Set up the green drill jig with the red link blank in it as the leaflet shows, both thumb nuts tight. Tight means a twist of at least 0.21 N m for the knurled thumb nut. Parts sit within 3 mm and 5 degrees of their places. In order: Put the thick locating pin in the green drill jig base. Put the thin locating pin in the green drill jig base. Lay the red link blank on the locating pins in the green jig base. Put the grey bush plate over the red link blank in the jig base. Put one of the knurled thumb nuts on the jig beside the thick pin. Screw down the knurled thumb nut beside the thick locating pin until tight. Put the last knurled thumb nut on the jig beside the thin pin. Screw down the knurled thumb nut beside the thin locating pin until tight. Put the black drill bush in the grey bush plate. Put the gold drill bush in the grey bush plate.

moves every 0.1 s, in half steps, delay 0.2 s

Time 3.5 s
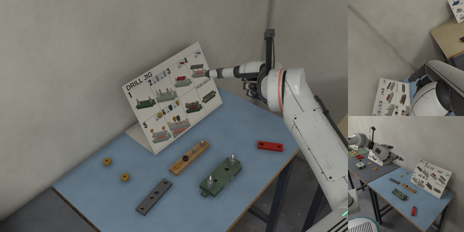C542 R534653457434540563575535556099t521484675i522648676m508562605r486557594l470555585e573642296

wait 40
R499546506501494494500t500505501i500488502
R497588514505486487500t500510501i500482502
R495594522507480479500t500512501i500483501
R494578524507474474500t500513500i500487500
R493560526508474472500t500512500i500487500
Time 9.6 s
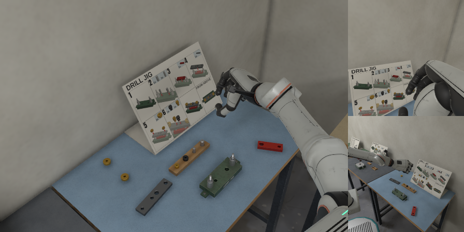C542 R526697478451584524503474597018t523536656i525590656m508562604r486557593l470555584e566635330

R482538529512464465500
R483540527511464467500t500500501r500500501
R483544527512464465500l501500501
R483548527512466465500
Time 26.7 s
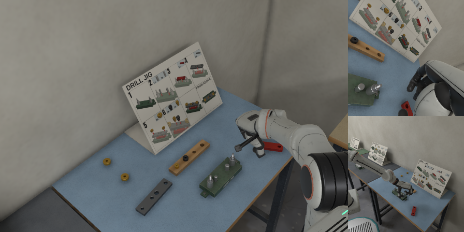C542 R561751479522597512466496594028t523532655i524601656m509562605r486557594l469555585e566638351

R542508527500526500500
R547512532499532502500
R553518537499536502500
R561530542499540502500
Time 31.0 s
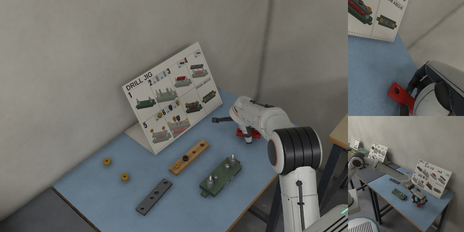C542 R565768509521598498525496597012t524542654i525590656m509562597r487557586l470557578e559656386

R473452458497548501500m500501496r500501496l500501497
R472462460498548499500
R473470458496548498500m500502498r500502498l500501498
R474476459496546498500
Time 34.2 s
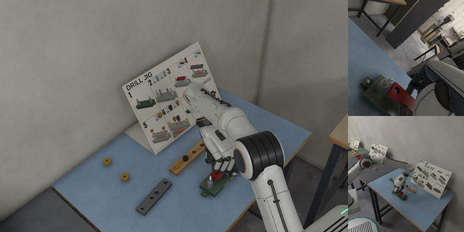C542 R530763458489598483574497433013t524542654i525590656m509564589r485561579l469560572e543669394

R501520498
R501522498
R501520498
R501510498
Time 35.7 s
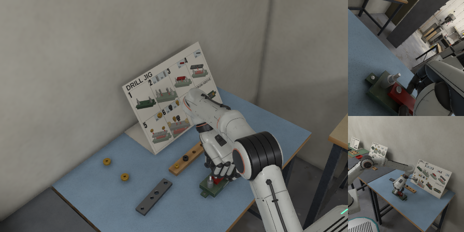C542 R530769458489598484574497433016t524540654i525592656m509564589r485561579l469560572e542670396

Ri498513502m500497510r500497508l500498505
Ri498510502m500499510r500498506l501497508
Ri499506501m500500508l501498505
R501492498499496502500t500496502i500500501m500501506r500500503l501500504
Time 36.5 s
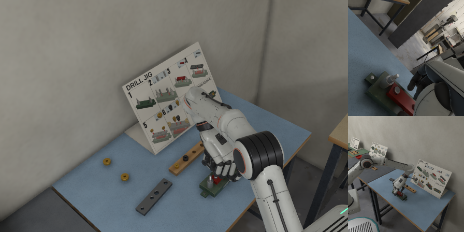C542 R530766458486598483576499435034t522528658i523606659m509562605r486558589l469557582e543668394

R482482495497464535500r500500503
R480484494499462536500r500499502l501499501
R480486494500460534500t500501500
R482488495503462533500
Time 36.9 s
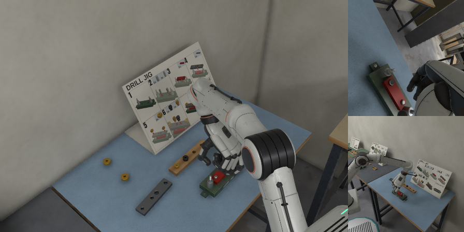C542 R526758457468592477587519455030t522530657i523602658m509562605r486558593l469556584e547660388

R480490494504462534500
R479492493504460534500
R478494495505460532500
R478494495508460532500
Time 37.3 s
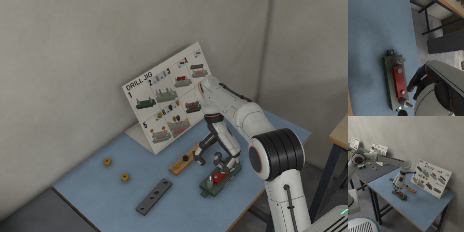C542 R520755455453581465588543482029t522531657i523602658m509562605r486557594l470555584e550656384

R476494494511460531500
R474494493513460532500
R474494493513462530500
R474496493516462529500
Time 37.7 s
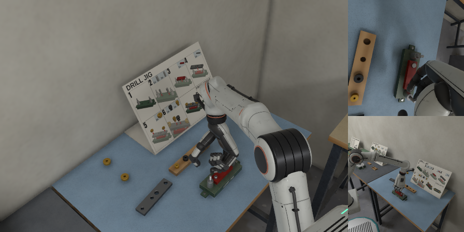C542 R514754453448571453576564512029t522531657i523602658m509562605r486557594l470555584e552653380

R474496493517462527500
R472496492520460526500
R471496491521460525500
R469496490523462524500
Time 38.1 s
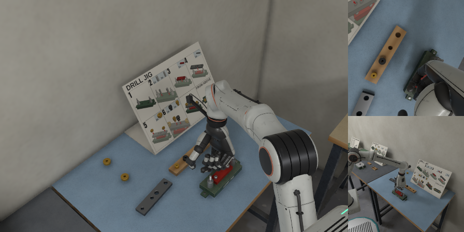C542 R508753452449565444552576540029t522531657i523602658m509562605r486557594l470555584e553650377

R469496490526462523500
R470498488527462521500
R468498487528462520500
R468498487529464518500
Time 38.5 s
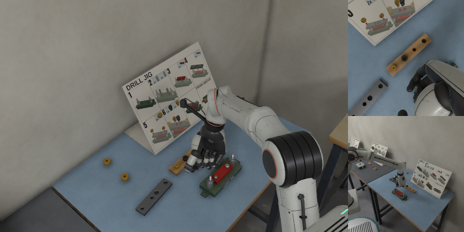C542 R502753450455566439521574564029t522531657i523602658m509562605r486557594l470555584e554648373

R468496487532464517500
R466498487533464515500
R466500484535464512500
R466502484536464510500
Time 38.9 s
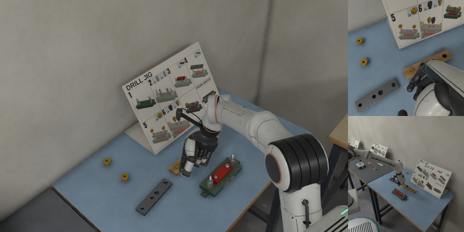C542 R495753448464573442490559580029t522531657i523602658m509562605r486557594l470555584e554645368

R466500482536464508500
R466502482537466506500
R465504481538466505500
R465508481538466502500
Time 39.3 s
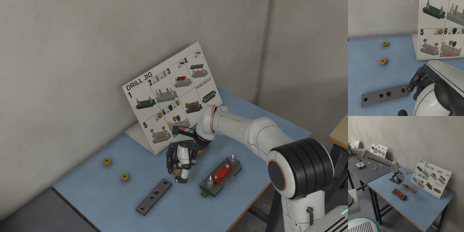C542 R488754446474585454462535586029t522531657i523602658m509562605r486557594l470555584e554642362

R463512480539466498500
R463514480539468496500
R462520477538468493500
R464532478534470491500
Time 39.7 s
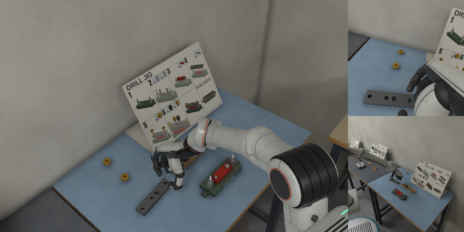C542 R480757444484595475439510579029t522531657i523602658m509562605r486557594l470555584e553640356

R466548482529472488500
R475554487519480490500
R489532492507490495500
hold
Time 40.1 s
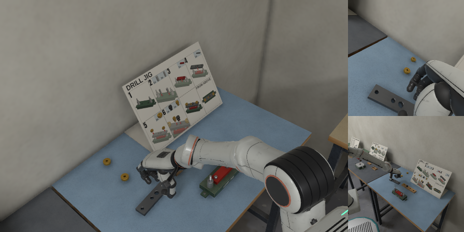C542 R473765441495600498422497563029t522531657i523602658m509562605r486557594l470555584e550641355

R501496498
hold
R501504498
R501522498
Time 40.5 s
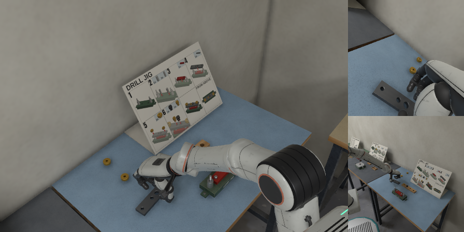C542 R472769441498600501419497559029t522531657i523602658m509562605r486557594l470555584e548641356

R501536498501502503500
R503532499
R503520499
hold
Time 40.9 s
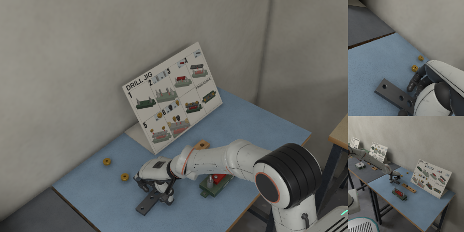C542 R471773440497600501420497559029t522531657i523602658m509562605r486557594l470555584e547643359

hold
Rt501500500i500499498
Rt501504500i501495499
Ri501495499
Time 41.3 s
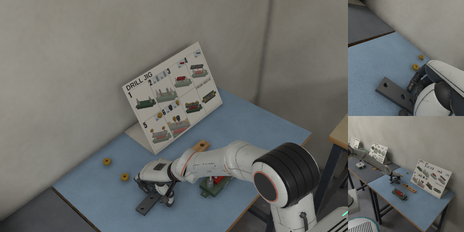C542 R472775440496600502420496560029t523532655i523602658m509562605r486557594l470555584e546643359

Rt501507501i500495500
Ri500495500
Ri500500501
R501508498i500501500
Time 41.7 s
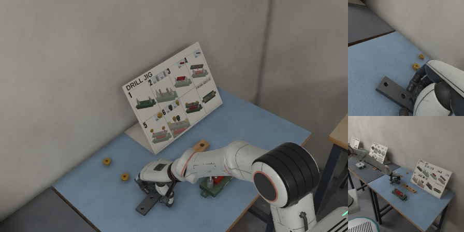C542 R472775440497600502420496560023t523535654i524598656m509562605r486557594l470555584e546643359

hold
Rt501501500i501495499m500500499r500500499
Rt501507498i502488496m500500496r500501496l500501497
Rt502514496i503482494m500500495r500500496l501500496
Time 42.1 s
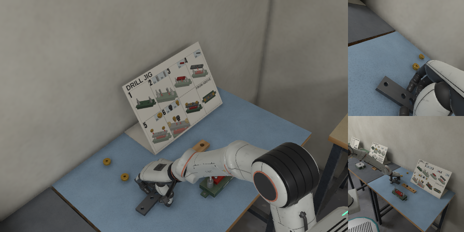C542 R472775440496600502420496560020t523538653i524598656m509562605r486557594l470555584e546643360

R501494498t502515496m500500495r500500496l501501496
R501474498t502516496i503484494m500500496r500500496l501501496
R512446502t502516495m500500496r500501496
R529416509t502518494i503484494m500500496r500501496l500501497
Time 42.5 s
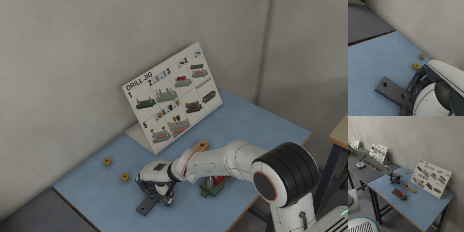C542 R472775440497600501420497560018t524538654i525594656m509562600r486557589l470556580e546643359

R553412515500502500500m500500496r500501496l500501497
R572424523500504500500m500500496r500501496l500501497
R585442527498506499500i502483492m500500496r500501496l500501497
R595454530m500501496l500501497
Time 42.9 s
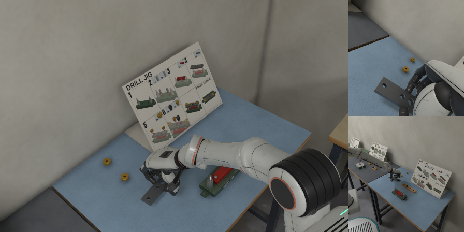C542 R479760443496600502420496560018t524539655i526594656m509562594r486558584l470558576e553639352

R598464532498504499500r499502498
R598472532498506499500m500502498r499502498
R600480533499506497500
R601486531
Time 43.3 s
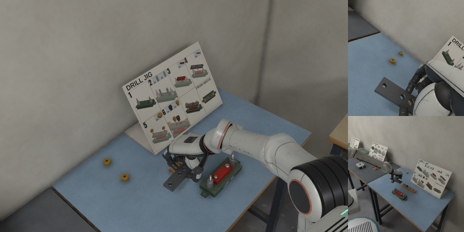C542 R499751449496600502423495563018t524539655i525594656m509563590r486559580l469559573e560637346

R601492531499504497500
R601496531499506497500
R582506526
R560516519499504497500
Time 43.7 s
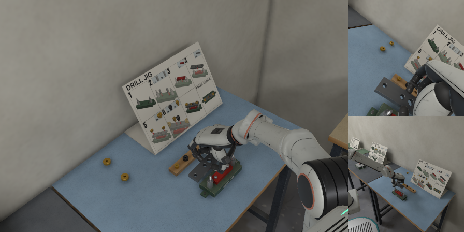C542 R521750456496600502425496566019t524539655i525594656m509564589r486560580l469559572e563637347

R536516510
R514504503
hold
hold
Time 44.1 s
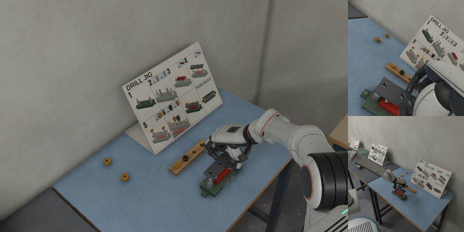C542 R532753460496600501426496567019t524539655i525594656m509564589r486560580l469559572e565638351

R500498500497502496500
R501504503496502495500
R501512503496502498500
R501516498
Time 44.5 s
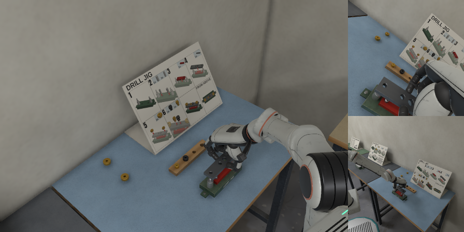C542 R532753460498600500427499568019t524539655i525594656m509564589r486560580l469559572e565638351

R502518496500500500500
R501518498
R500518500
R501518498
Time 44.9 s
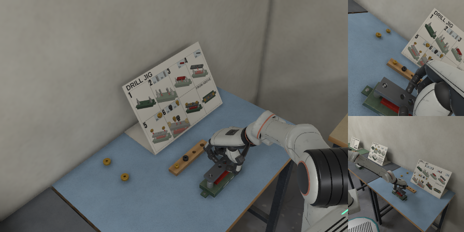C542 R532758460499600498427500568019t524539655i525594656m509564589r486560580l469559572e565639354

Rt502518492i502484493r500501499
R501500498
hold
R501496498
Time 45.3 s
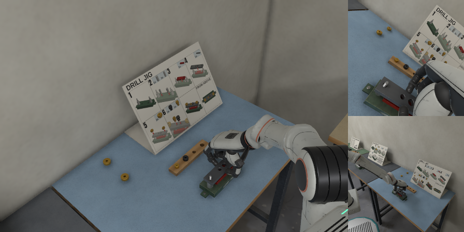C542 R532762460499600499427500568019t524539655i525594656m509564589r486560579l469559572e565640356

R501500498t502514495i502488495
R501498498t501505499i501495499
R501496498t500499500i500501500
Rt500498500i500501500
Rt500498499i500502499
Rt500498500
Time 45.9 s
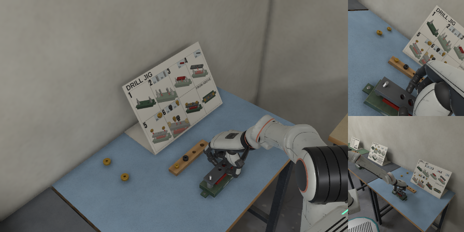C542 R532761460499600499427500568021t524537655i524595657m509564589r486561579l469559572e565639356

Rt499495501i499506500m500499502r500499502l500499502
Ri499505500m500499508
Rt499497499m500499508r500497509l501497507
Rm500500509r500498506l501498505
R496494498t500502499i500498500m500499508l502497505
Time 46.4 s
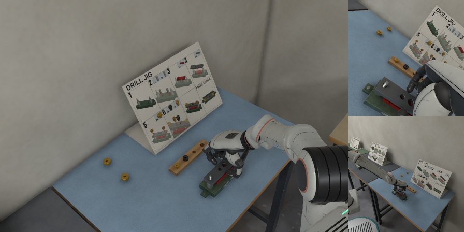C542 R532761460499600499427500568028t523532656i524601656m509563592r486560581l469558574e565639356

R476476498500496500500m500499507r500500503l501498504
R448460499500492500500
R416466500500488500500m500500502r500500503
R395482501500484500500r500500503l500501502
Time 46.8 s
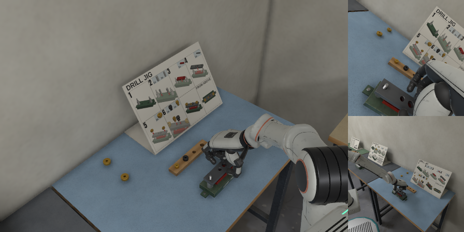C542 R530759460499600499426500568027t523533654i523600656m509562603r486558588l470555580e564639356

R386494500500482500500r500500503
R384498501502484501500r500500503l500501502
R385500499502484501500
R385500499501482503500
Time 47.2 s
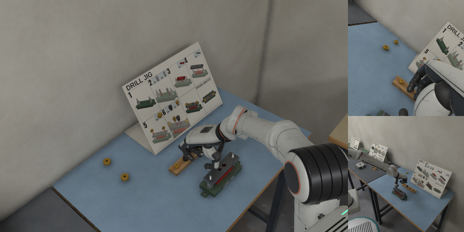C542 R508755461500600498419501559026t523533654i523599656m509562605r486557592l470555583e559640358

R385504499501482503500
R385508499503484504500
R385510499503484504500
R386514500501484503500
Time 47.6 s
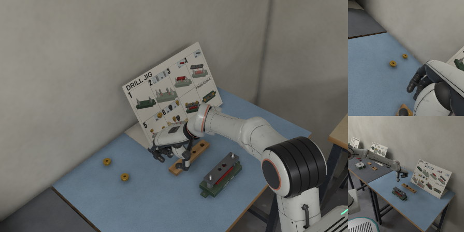C542 R483756461501600498412502548026t523534654i523599656m509562605r486557594l469555584e550645366

R386522500501484503500
R394530500503484504500
R414542499503486504500
R441550500503492504500
